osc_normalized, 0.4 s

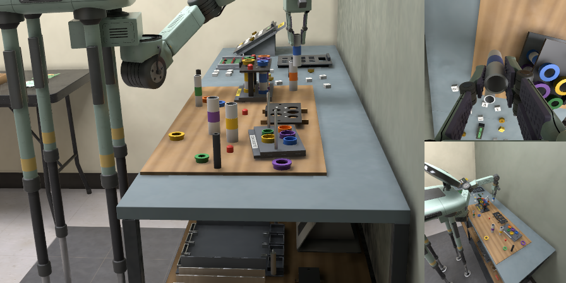R 732 88 213, 0 4 -100, -100 -4 0, 25. Base. Camera 386 -1836 502, 2 95 -31, 100 -4 -5

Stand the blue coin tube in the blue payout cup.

[-0.119, -0.578, -0.053, 0.038, 0.005, 0.002, 0.99, 0.000, 0.000, 0.000]
